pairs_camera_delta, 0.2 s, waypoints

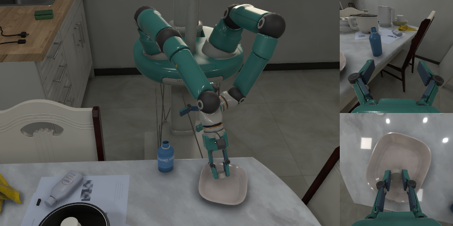R 164 192 1070, 19 97 16, -98 20 -8, 26. L 67 31 1221, -84 43 -34, -54 -51 67, 96. Camera 849, 0 -79 -61

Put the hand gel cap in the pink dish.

R: position x=+0 y=+10 z=+8 grip=-26 | L: position x=+0 y=+0 z=+0
